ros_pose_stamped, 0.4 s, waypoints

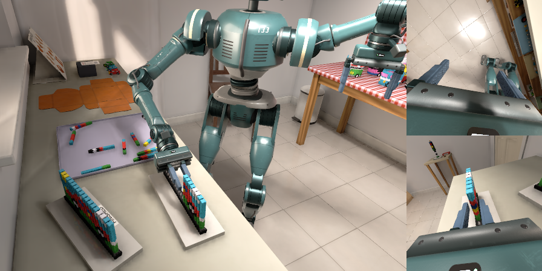R 614 -54 93, 68 66 -31, 70 -71 1, 24. L 348 391 361, 0 0 -100, 0 -100 0, 110. Base. Camera 1187 164 628, -82 -24 -51, -31 95 4
right_pose: {position: {x: 0.6140, y: -0.0537, z: 0.0930}, orientation: {x: -0.749, y: -0.308, z: -0.544, w: 0.219}}
right_gripper: {position: 0.0243}
left_pose: {position: {x: 0.3482, y: 0.3911, z: 0.3613}, orientation: {x: 1.000, y: 0.000, z: 0.000, w: 0.000}}
left_gripper: {position: 0.1100}
base: {forward: 0.0000, left: 0.0000, turn_left: 0.000}

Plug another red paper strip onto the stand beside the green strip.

right_pose: {position: {x: 0.5329, y: -0.1803, z: 0.1209}, orientation: {x: -0.817, y: -0.316, z: -0.443, w: 0.189}}
left_pose: {position: {x: 0.3482, y: 0.3911, z: 0.3612}, orientation: {x: 1.000, y: 0.000, z: 0.000, w: 0.000}}
base: {forward: -0.0001, left: 0.0001, turn_left: 0.000}
